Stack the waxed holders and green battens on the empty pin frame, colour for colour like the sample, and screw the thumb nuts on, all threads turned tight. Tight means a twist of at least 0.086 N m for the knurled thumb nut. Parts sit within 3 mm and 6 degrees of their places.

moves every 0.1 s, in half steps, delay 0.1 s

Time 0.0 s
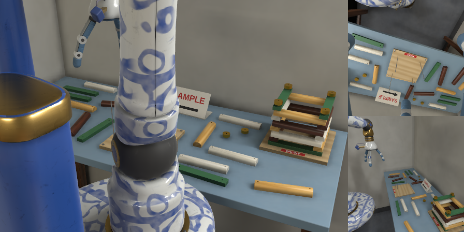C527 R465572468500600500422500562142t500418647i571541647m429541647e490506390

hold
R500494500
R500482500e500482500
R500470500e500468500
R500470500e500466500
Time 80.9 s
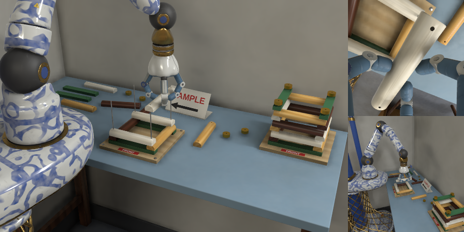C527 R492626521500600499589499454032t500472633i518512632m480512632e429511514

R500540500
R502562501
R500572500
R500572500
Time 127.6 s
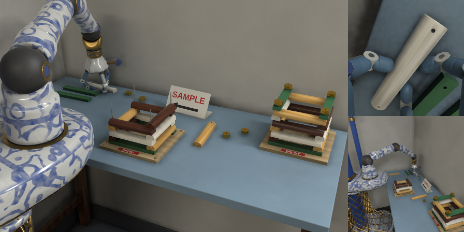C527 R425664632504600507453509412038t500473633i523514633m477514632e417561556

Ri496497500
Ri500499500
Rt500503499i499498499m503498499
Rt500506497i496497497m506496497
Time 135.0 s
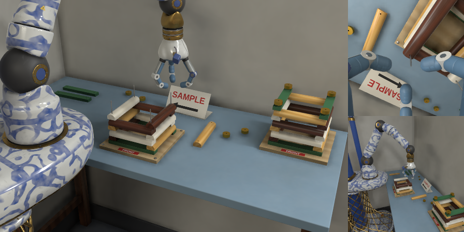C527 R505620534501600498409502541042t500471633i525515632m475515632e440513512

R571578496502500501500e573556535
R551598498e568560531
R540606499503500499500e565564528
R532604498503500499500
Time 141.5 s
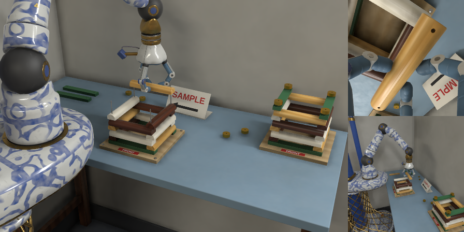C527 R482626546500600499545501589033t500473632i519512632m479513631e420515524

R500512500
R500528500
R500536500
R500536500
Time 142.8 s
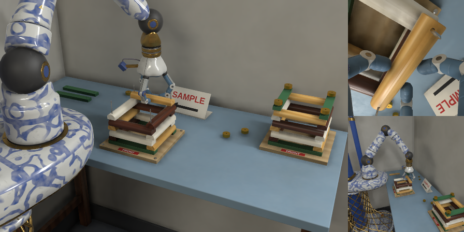C527 R482636546500600499545501589039t500469633i521514632m477514632e424519528

Rt500499500i505502501m497502501
Rt500501500m498501501
hold
Ri501500500
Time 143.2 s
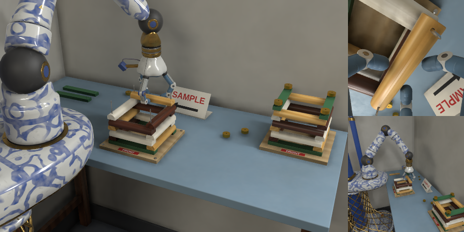C527 R482636546500600499545501589047t500468633i527516633m473516633e424519528

Ri501500500
R500496500t500503500i499499500m501499500
R500480500t500502500i497498499m503498499e491494495
R498460499500498500500i499499500m501499500e482484485
R484434503500494500500i498499499m502499499e469470466
R466422508500486500500t500502498i496498498m504498498e460460449
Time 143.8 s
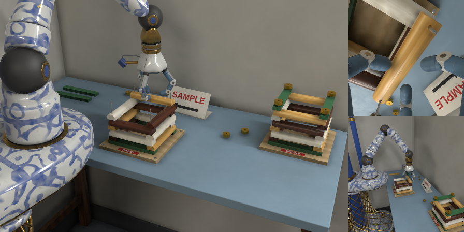C527 R482630546500600499544500590043t500470633i525515632m475515632e420515524

R432440515500472500500t500498500i500499500m500500501e454460442
R403470520499460502500t500502500i498499500m502499500e453466446
R386494525499454502500t500500501i502501501m498501501
R384510525499454502500i502501501
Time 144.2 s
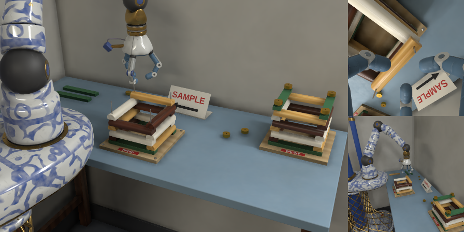C527 R466619550500600500523500597040t500470632i524514632m476514632e410507512

R387522523499454502500
R389530524499454502500
R391534525499454502500
R391538525500454500500e465508511
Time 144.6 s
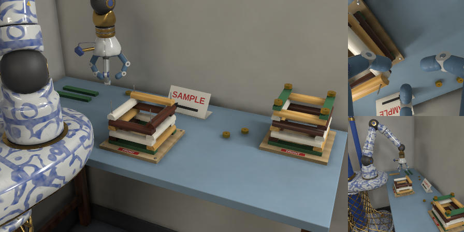C527 R441624556500600500489500599042t500470633i525514633m475515632e404506509

R391540523502456501500e461512516
R393540523501456503500
R393540523499456502500
R393540523499456502500
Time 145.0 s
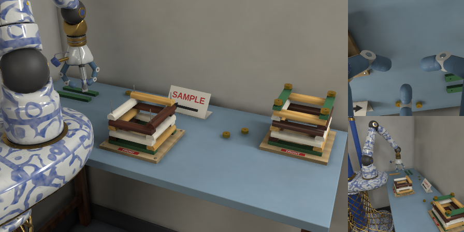C527 R418633561501600499456501590043t500470633i526514633m475515632e395509513

R392540525501456503500
R392538525501456503500
R392538525501456503500
R393540523501456503500e450534523
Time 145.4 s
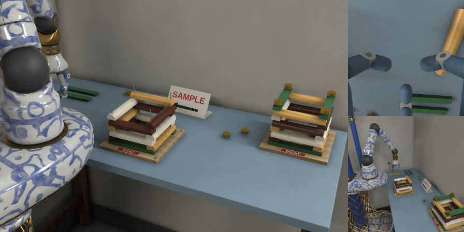C527 R395642567501600499430501571043t500470633i526514633m475515632e386515519

R402544522501460503500
R415548520501466503500
R447546514501478503500
R479540506
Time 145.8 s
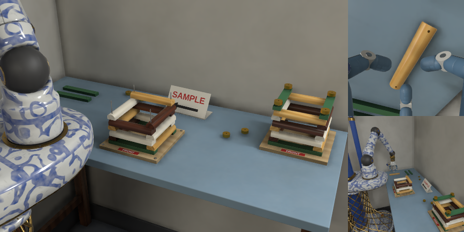C527 R375652571500600499413501549043t500470633i526514633m475515632e377523525

R497522501502498501500
R502508501
hold
hold
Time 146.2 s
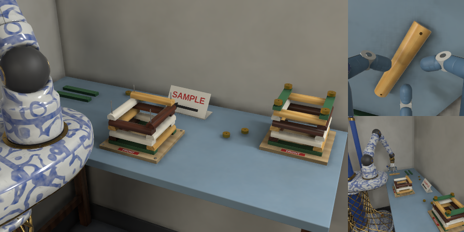C527 R374656571500600500412501547043t500470633i526514633m475515632e376525526

hold
hold
R502510507
R506522513
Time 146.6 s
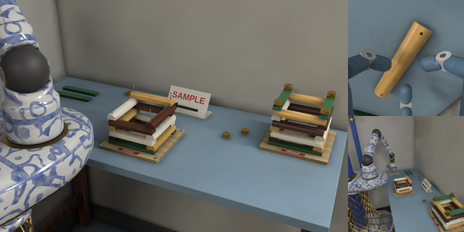C527 R374657572500600500412500547043t500470633i526514633m475515632e376526527

R508528515
R506530513500498500500
R504526508
R501520503
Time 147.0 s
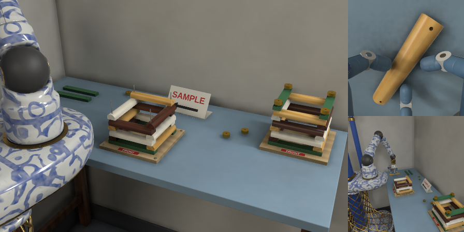C527 R376662574500600499412501547043t500470633i526514633m475515632e377530531

R500510500
hold
hold
Rt500506500i496498500m504498500
hold
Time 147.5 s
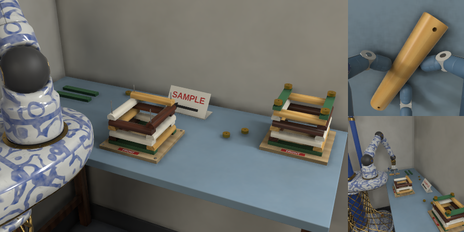C527 R376664575500600500411500546042t500471633i525514632m475514632e377531533

Rt500501500i496498500
Ri496497500m499500500
Rt500499499i496497500
Rt500502499i499498499m502498499
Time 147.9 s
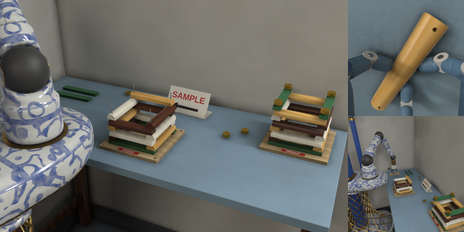C527 R376664575500600500411500546037t500472633i521513633m477514632e377531533

Rt500505498i498498498m506496498
Ri497497497m506496497
R500492500t500506498i496497498
R500476500m502496499
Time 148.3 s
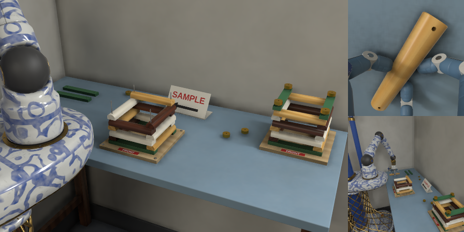C527 R376664575500600500411500546033t500473633i520513632m481513631e377531533

R503454499500502500500i498496499
R508430496500504500500
R530420487500514500500i497496498m503496498e519446449
R565428471500530500500e532444449
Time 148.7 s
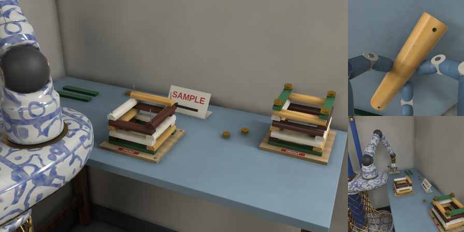C527 R376655574500600500412500548032t500473633i519513632m481513632e378525528

R591438461500542500500e543448453
R601446458498548499500e547454454
R603448456498550499500e547458454
R605450457498550499500e545462454
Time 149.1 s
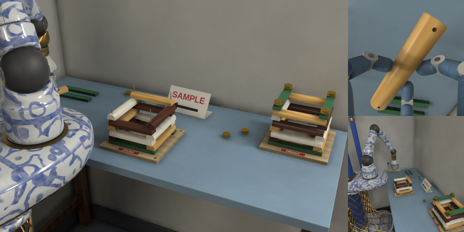C527 R396640566499600500432499573032t500473633i518513632m482513631e390511514

R606450455498550499500e545466454
R606450455498548499500e543470453
R606448455498548499500
R605450457497550497500
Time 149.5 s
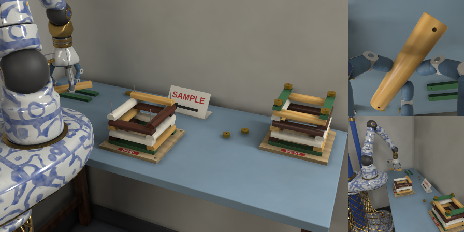C527 R418629556499600501462499592032t500473633i518513632m482513631e400504503

R608456456497552497500
R608464456499550497500
R608474448499552497500
R605488438498554499500
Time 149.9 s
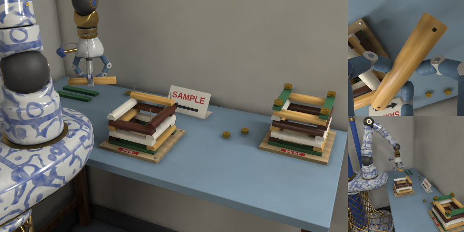C527 R440620546499600501498499600032t500473633i518513632m482513631e409501495

R597498429498552499500
R588500426499548497500e516500497
R568500434497540497500
R547500454497528497500
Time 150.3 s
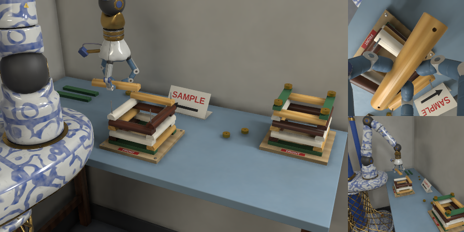C527 R459619531499600501534499594032t500473633i518513632m482513631e413501494

R530500474499516497500i499496498
R515500486498508499500
R506500494498504499500
hold
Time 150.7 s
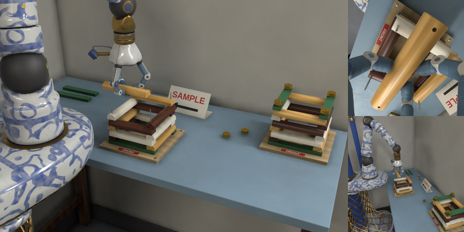C527 R465619525499600500544500590032t500473633i518513631m482513631e414501494

hold
hold
R508504484
R513510468
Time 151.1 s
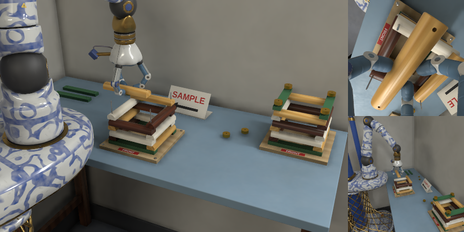C527 R465619524500600500544500590032t500473633i518513631m482513631e414501494

R514514458
R513516460498500499500
R509516473
R503518491
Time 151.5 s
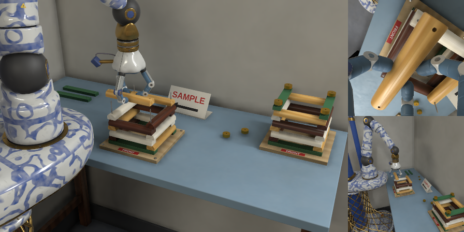C527 R468622517500600500544501590032t500473633i518513631m482513631e416501494

R501518498
R502516501
hold
R500502500
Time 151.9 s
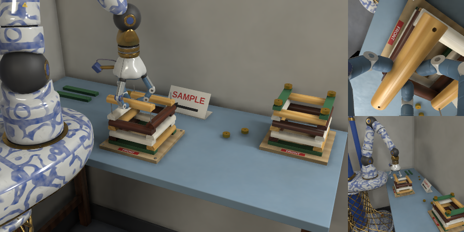C527 R468626516500600499544501590032t500473633i518513631m482513631e417502499

hold
R500500500
R500502500
R500512500
R500526500
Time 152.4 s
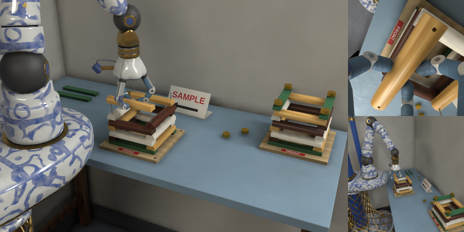C527 R468626516500600499544501590032t500473633i518513631m482513631e417502499

R500536500
R500538500
R500530500
R500520500t500504498i499497499m501497499
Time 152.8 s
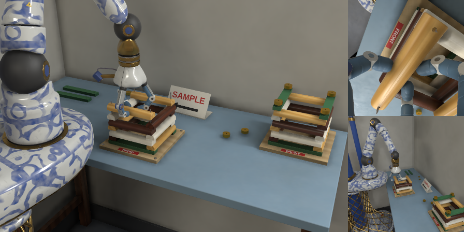C527 R468634516500600499544501590032t500473633i518513631m482513631e421506508

Rt500501500i500499500m500499500
Rt500499500i501500500m499500500
Rt500499500i501501500m499501500
Rt500498500i502501500m498501500
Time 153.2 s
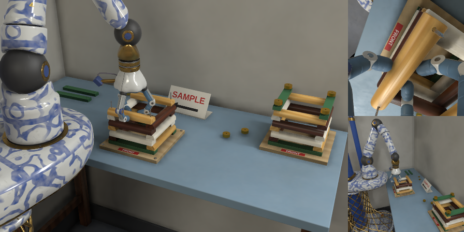C527 R468636516500600499544501590033t500471633i518513631m482513631e421506509

Rt500498500i503501500m497501500
Rt500495500i506503500m494503500
Rt500497500i507502501m493502501
Rt500499499
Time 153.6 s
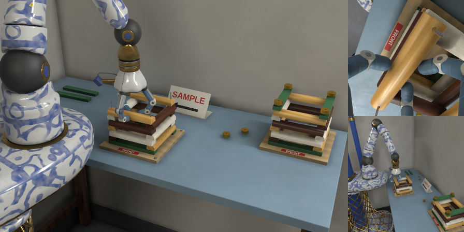C527 R468636516500600499544501590039t500469633i521515631m479515631e421506509

hold
Ri502500500m498500500
Ri501500500m499500500
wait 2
R500478500t500501501i499499500m501499500
